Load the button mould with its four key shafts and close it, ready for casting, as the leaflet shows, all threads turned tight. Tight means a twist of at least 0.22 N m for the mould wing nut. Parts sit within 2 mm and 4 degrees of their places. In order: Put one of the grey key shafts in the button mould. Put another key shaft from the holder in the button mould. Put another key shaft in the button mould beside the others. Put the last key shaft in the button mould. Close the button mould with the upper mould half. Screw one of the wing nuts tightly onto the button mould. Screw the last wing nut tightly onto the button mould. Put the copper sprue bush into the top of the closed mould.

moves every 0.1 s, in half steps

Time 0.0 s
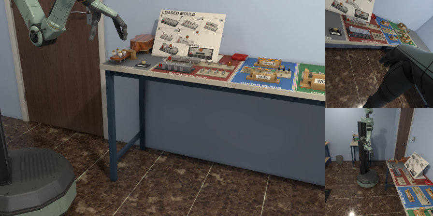C524 R439580628500600500593500536115t519487648i527625649m505626650r484626645e363583648

hold
B500500498
B500500493
B501500485
B501500477
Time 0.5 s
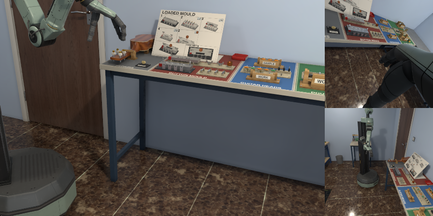C524 R438580624500600500594500533115t519487648i527625649m505626650r484626645e363583647

R500500497 B501500470
B502500464
B502500459
B502500453
B502500448
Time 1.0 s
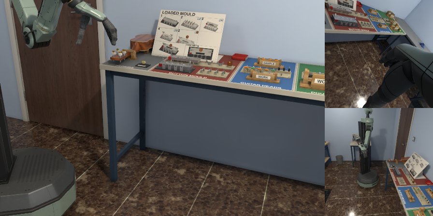C524 R429580603500600500598500518115t519487648i527625649m505626650r484626645e359583638

B503500443
R498500499 B503500440
B503500437
B502500435
B503500433
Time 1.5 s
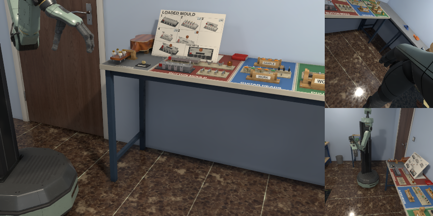C524 R411580575500600500600500494115t519487648i527625649m505626650r484626645e351583626

B503500433
B503500433
B503500434
B503500436
B503500438
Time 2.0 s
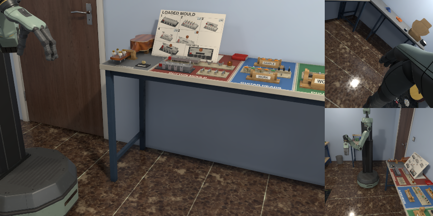C524 R384580551500600500595500469115t519487648i527625649m505626650r484626645e339583615

B502500442
B502500446
B502500451
B502500456
R502500501 B502500463
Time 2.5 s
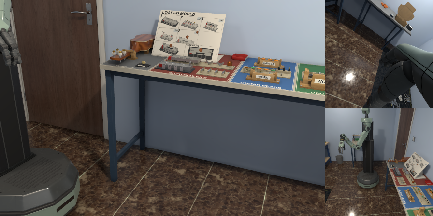C524 R360580538500600500587500451115t519487648i527625649m505626650r484626645e328583609

B502500469
B501500475
B501500482
R502498501 B501500490
hold
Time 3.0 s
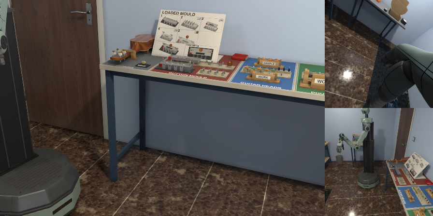C524 R351580534500600500584500445115t519487648i527625649m505626650r484626645e323583607

R503500500 B504500501
B510500503
B517500504
B523500505
B529500505
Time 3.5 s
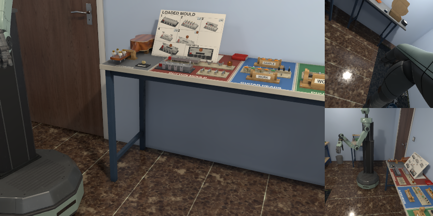C524 R360580530500600500584500446115t519487648i527625649m505626650r484626645e330583604

B534500506
B539500508
B544500509
B549500510
B553501511
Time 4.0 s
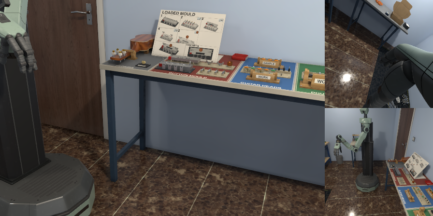C524 R385580519500600500586500449115t519487648i527625649m505626650r484626645e351583592

B557501512
B559501511
B561501511
B563501512
B564501511
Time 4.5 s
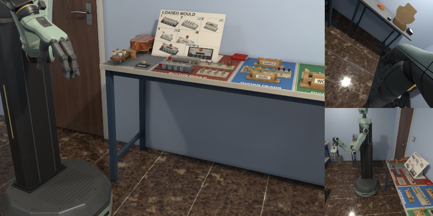C524 R421580505500600500588500453115t519487648i527625649m505626650r484626645e383583577

B564501512
B563501512
B563500512
B561500511
B559501513
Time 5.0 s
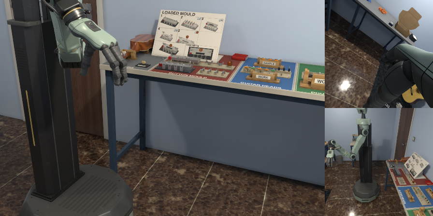C524 R458580492500600500590500457115t519487648i527625649m505626650r484626645e417583562

B556501513
B553500509
B549500508
B544500510
B540500509
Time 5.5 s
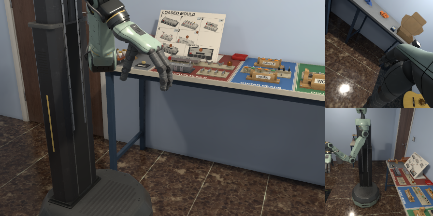C524 R488580484500600500592500461115t519487648i527625649m505626650r484626645e445583552

B535500507
B529500507
B523500505
B517500504
B511500502
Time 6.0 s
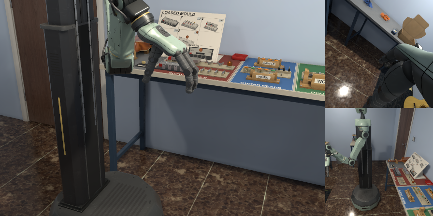C524 R503580480500600500593500463115t519487648i527625649m505626650r484626645e460583546

hold
hold
hold
hold
hold
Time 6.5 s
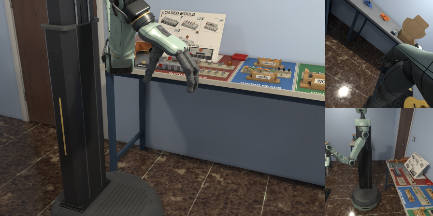C524 R503580480500600500593500463115t519487648i527625649m505626650r484626645e461583546

hold
hold
hold
hold
Ri499500500m500494500r500499500
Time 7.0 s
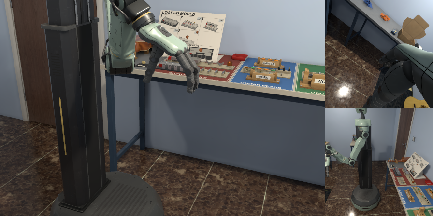C524 R503580480500600500593500463115t519487648i527625649m505626650r484626645e461583546

Ri496500500m500466495r500479501
Ri494500500m501437471r500444487
Ri494500499m502440450r502427452
Rm503465448r503449440
Rm502489469r502480454
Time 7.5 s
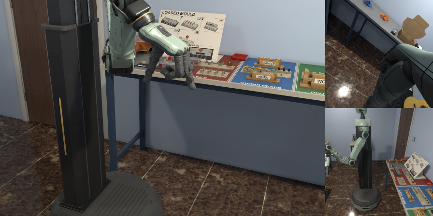C524 R503580480500600500593500463081t519487647i520621650m507554596r486549593e461583546

Rr501497481
Rm500499497r501499492
R502500501t500501500i499500500r500500495
R516502509503500500500t500504501i499497500r500501497
R535506517504502501500t500508501i500494500
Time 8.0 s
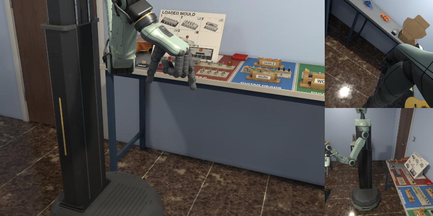C524 R506580481500600501593501462077t520489648i519617650m508553590r487548580e462583546

R560512528506502502500t500510501i500491500
R579514540509502502500t500511500i500490499
R586514550510504503500t500510500i500490500
R590514555510504503500t500510500i500490500
R589516559509504502500t500511500i500490500
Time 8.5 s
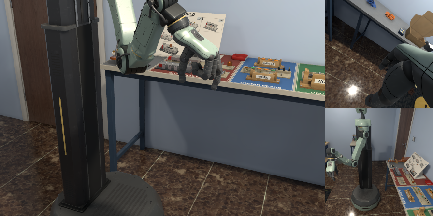C524 R528584494497599510591507460052t520506649i520601650m508553590r487548580e472584551

R585516564509504502500t500511500i500489500
R582516567509504502500t500511500i500489500
R580516570507502501500t500510500i500489500
R576516575506502502500t500510500i501489500
R573514578507504504500t500510500i501489500
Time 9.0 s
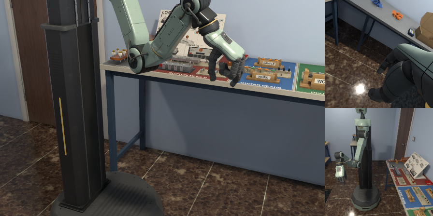C524 R550589514494598517590513458027t520522649i520584650m508553590r487548580e482586560

R569514579506504502500t500510500i501489500
R564516583506504502500t500510500i500494500
R560516587506504502500t500510500i500495500
R558514589506504502500t500502499i500495499m500500499r500500499
R554514591503504503500t501510497i502486496m500500497r500500497
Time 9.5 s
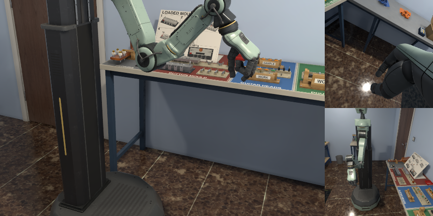C524 R567593538491597523587518455010t520534648i521573650m508553589r487549579e489587571

R549514594503504503500t500501500i500499500m500500499r500499500
R543514597504504501500t499502501m500500501r500500501
R541514597503504500500t499499501i499507502
R537512599502504501500t500507498i501494498m500500499r500501499
R532512601t500501500i500501500m500499500r500501500
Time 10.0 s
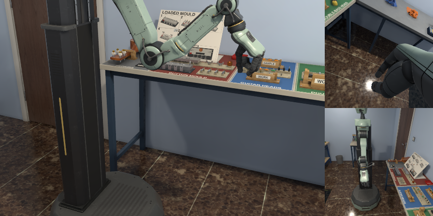C524 R578597565490596524585521452002t520540647i522570649m508553589r487549579e492589583

R528514603502504501500m500499500r500500501
R523514606m500500501r500499501
R517512606501504498500
R513510605
R507510606501502498500
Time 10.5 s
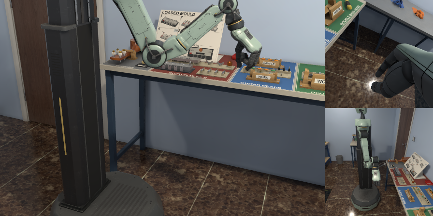C524 R583600594491596525583521449006t519538649i521573650m508552590r487548580e492590595

R503510608501502498500
R499510607501504498500
R493510607501504496500
R489510606501502496500
R484508605501502496500
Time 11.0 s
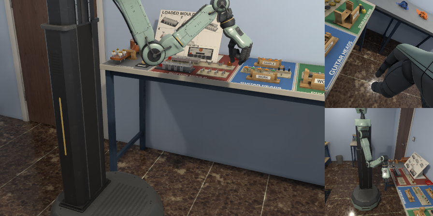C524 R582603624494597525582519447006t519538649i521573650m508552590r487548580e489591606

R479508605502502494500
R474506604501500493500
R469506602501500493500
R463506602504502493500
R458504598504500493500
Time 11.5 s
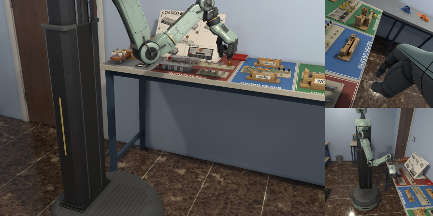C524 R574605653502596526583513445006t519538649i521573650m508552590r487548580e482592615

R454502597504500493500
R450502596505500491500
R445502592505498491500
R443500586505498491500
R447500578506498490500
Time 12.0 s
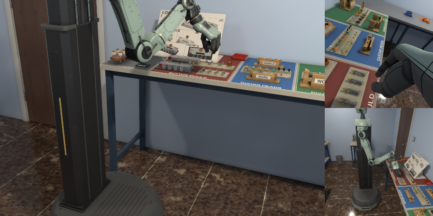C524 R560605678511595529584507446006t519538649i521573650m508552590r487548580e474593622

R458500559
R472500534503500497500
R487500515
hold
hold
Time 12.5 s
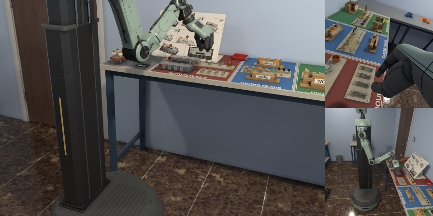C524 R555605685513594531584506446006t519538649i521573650m508552590r487548580e471594623

hold
R499512504
R499530510
R498546514501498498500
R499556517
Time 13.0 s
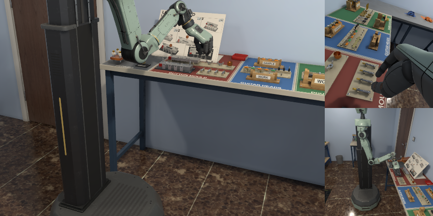C524 R554613688513594531585506447006t519538649i521573650m508552590r487548580e470594622

R497560519
R497558519
R497552516
R497542513
R498528509
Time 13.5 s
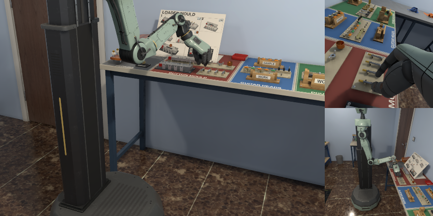C524 R554627692513594531585506447006t519538649i521573650m508552590r487548580e468595621

R500518506
R500508503
hold
hold
hold
R498516499
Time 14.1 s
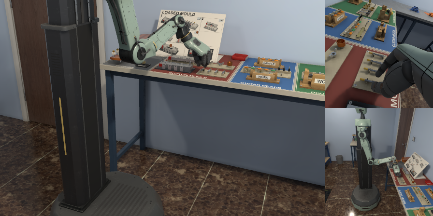C524 R554629693513594532585506447006t519538649i521573650m508552590r487548580e467595621

R498530499500502500500
R498530499
R498522499
R498512499
hold
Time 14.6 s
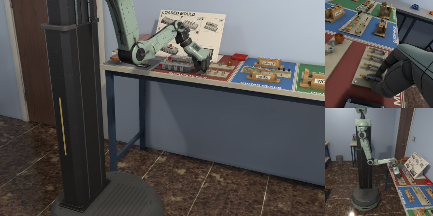C524 R553635693514594531584506446006t519538649i521573650m508552590r487548580e467595620

R500500500
hold
Rt500502500i500499500
Rt500505500i500496500
Rt500505500
Rt500505500i500496500
Rt500504500i500500501
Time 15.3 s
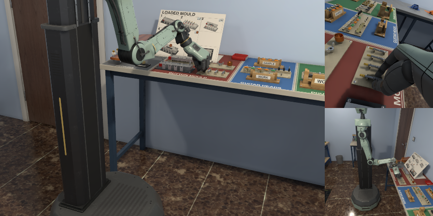C524 R554635693514594531584506446000t519543649i521570650m508552590r487548580e467595620

Rt500504500i500501500
Rt500504500
Rt501502499i501494498
Rt501506497i502489497m500500497r500501497
Rt501510496i502484496m500499496r500500496
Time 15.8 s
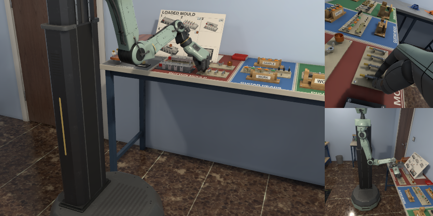C524 R553635693514594531584506446000t520546648i522569650m508552589r487548579e467595620

R500496500t501512496i502487496
R500484500m500500496r500500496
R497470500m500500496
R483458504m500500496r500500497
R465456510m500500496r500501497
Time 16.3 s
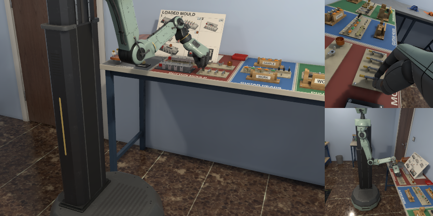C524 R552629693514594532584506446000t519546648i522568650m508552583r487548573e467595621

R442472516
R422492521m500500496r500501497
R418502522
R427504522m500501497r500501497
R445512516
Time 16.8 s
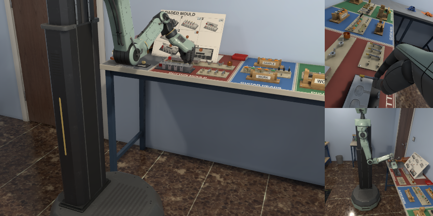C524 R533625698514594532584505446000t519546648i522568650m508552578r487550569e461596619

R460522510
R478524505t502512496m500501499r500501499
R493520502
R500510500
hold
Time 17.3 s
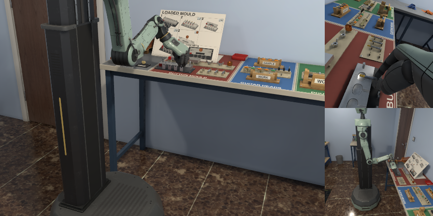C524 R527630700514594531584506446000t520546648i522568650m508554576r486551567e459597618

hold
R501506498
R501512498
R501512498500502500500
R501508498
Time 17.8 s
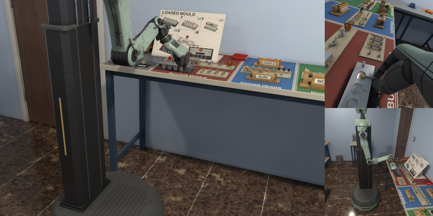C524 R528633699514594531584506446000t520546648i522568650m508554576r486551567e459597617

R500504500
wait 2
Rt501509497i501492497
Rt500503499i500497499
Rt500499500i500501500
hold
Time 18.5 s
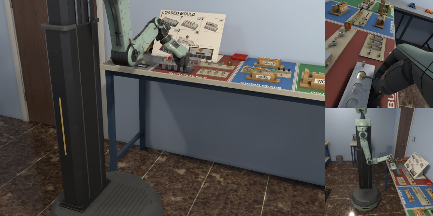C524 R528633699514594531584506446000t519545648i522569650m508554576r486551567e459597617

Rt500499500i500501500
Rt500499500
Rt500497500i499503500
Rt500496500i499505500
Rm500500501r500500501
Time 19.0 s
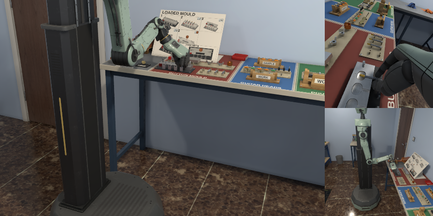C524 R528633699514594531584506446003t519541648i521572650m508554576r486551567e459597617

Ri500502500m500501504r500498506
Rt500498500m500499508r500499506
Rm500499505r500499506
Rm500499507r500499506
Rm500499506r500499506
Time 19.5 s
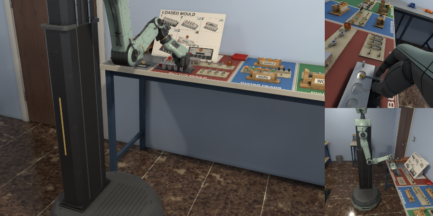C524 R528633699514594531584506446006t519539648i521574650m508553583r487549575e459597617

R501498498m500499505r500499504
R501484498m500500503
R504470498
R518462497
R537460490
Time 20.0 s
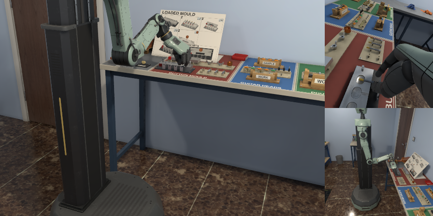C524 R529627699514594531584506446006t519538648i521574650m508553589r487548579e460597619

R562474482
R582490475500498500500
R586498473
R584498475
R575500477
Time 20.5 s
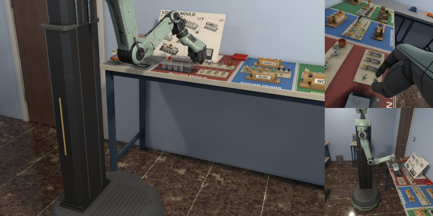C524 R550624693513594532584506447006t519538648i521574650m508553589r487548579e467595621

R564502481500500500500
R550508485
R536516489
R518518494
R507516498
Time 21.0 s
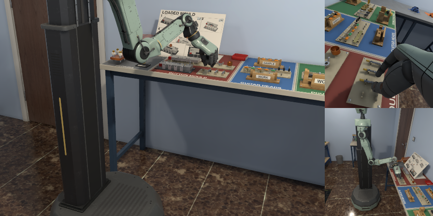C524 R562627689512594532584507447006t519538648i521574650m508553589r487548579e471594622

R500510500
hold
hold
hold
R500516500
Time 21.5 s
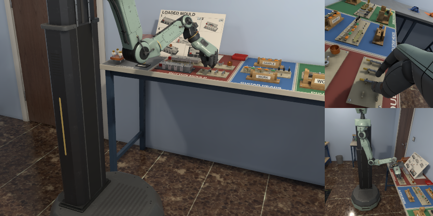C524 R563628689513594532584506447006t519538648i521574650m508553589r487548579e471594622

R497532500
R497532500500500497500
R500522500
R498512499
hold
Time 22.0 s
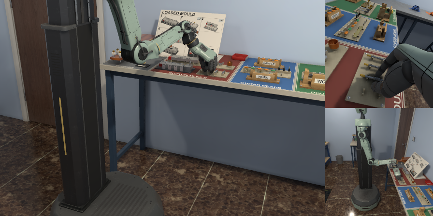C524 R562635689514594531584505447006t519538648i521574650m508553589r487548579e470595620

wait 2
Rt500503500i500496500
Rt500504500i500495500
Rt500504500i500495500
Rt500504500i501494500
Rt500504500i500500499
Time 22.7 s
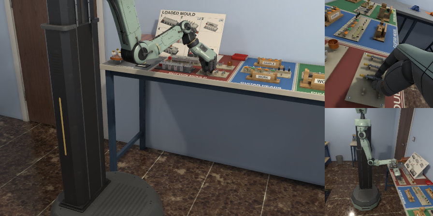C524 R562635689514594531584505447000t519543648i521570651m508553589r487548579e470595620

Ri500500499
Rt500504500
Rt500501499i500496499
Rt501505498i502491498m500500498r500500498
Rt501509497i502486496m500500496r500500496
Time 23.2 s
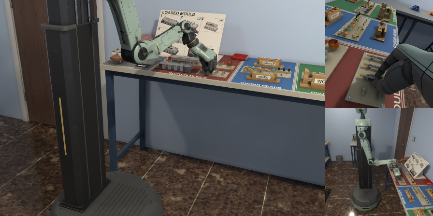C524 R562635689514594531584505447000t519546648i521570650m508553589r487548579e470595620

R500492500t501510497i502486496
R500478500t501510497m500500496r500500496
R493464502i502488496m500500496r500500497
R482454506t502511496i502489496m500500496r500500497
R461460515m500500496r500501497
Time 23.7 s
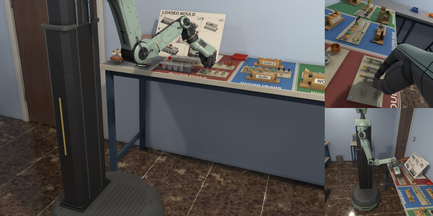C524 R560628690514594532584505447000t519545648i522568650m508553582r487549573e470595621

R435480521
R417496527m500500496r500501497
R409502530
R409502530m500501497r500501497
R413504528
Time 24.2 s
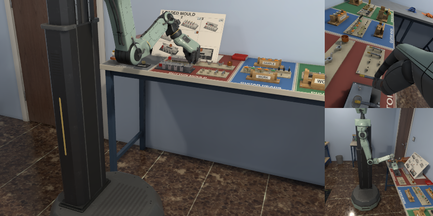C524 R539625697515594531584505447000t520545648i522568650m508553577r487550569e462596620

R421502528
R430504524500498500500m500500499r500501499
R443510517
R458518512
R477520509
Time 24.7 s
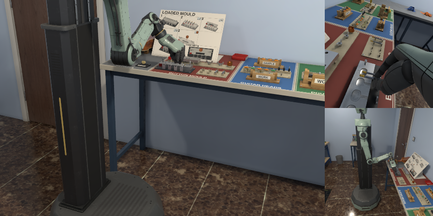C524 R521627702515594531585504447000t520545648i522568650m508554576r487551567e457597619

R490520505
R496516502
hold
hold
hold
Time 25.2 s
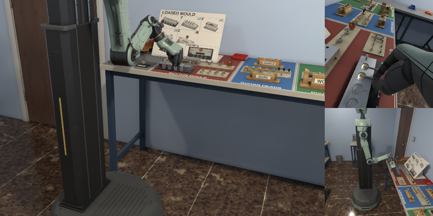C524 R520631703515594532585505447000t520545648i522568650m508554576r487551567e457597618

R503504500
R503510500
R501512498500502500500
R500508497
R501504498
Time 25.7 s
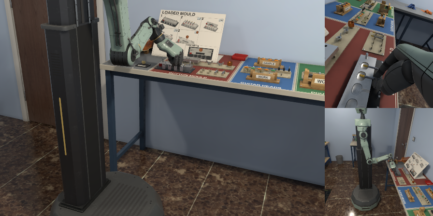C524 R520633703515594531584505446000t520545648i522567650m508554576r487551567e457597618

hold
R500500500
hold
Rt501509497i501492497
Rt500503499i500497499
Rt500499500i500501500
hold
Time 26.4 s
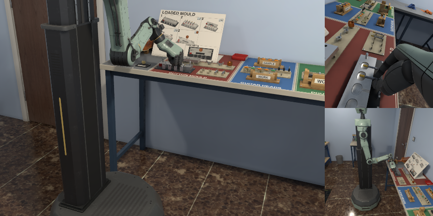C524 R520633703515594531584505446000t519544648i522568650m508554576r487551567e457597618

Rt500499500i500501500
Rt500499500
Rt500497500i499503500
Rt501496500i500504500
Ri500503500m500500501r500499501
